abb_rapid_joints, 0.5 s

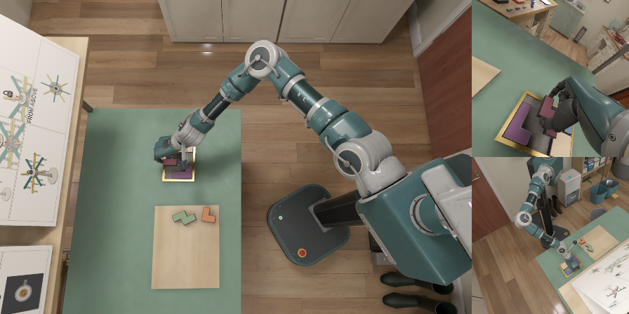R joints 28 81 -64 86 44 -22 72, 476 -514 60, 10 15 -98, 86 -51 1, 31, tips 15 14 124, 15 75 126, 6 45 63, -10 43 56, -22 42 51. Torso joints 855. Base. Camera 400 -165 1172, -13 -21 -97, -86 50 0
MoveAbsJ [27.7,81.5,-63.7,86.2,43.8,-22.3,71.8], vmax, fine, tool0;
g_MoveTo 31.2;
Set_thumb [14.8,13.7,124.4];
Set_index [15.2,75.3,125.7];
Set_middle [6.4,44.5,62.7];
Set_ring [-10.0,43.1,55.9];
Set_little [-21.8,41.7,50.6];
Set_torso [855.3];
Set_base [0.0,0.0,0.0];

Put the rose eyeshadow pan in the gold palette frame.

MoveAbsJ [26.7,81.0,-63.9,84.4,43.1,-21.0,72.3], vmax, fine, tool0;
g_MoveTo 16.1;
Set_thumb [14.9,23.0,123.6];
Set_index [16.1,65.6,124.4];
Set_middle [6.4,44.6,62.6];
Set_ring [-10.1,43.4,55.7];
Set_little [-21.4,41.7,50.6];
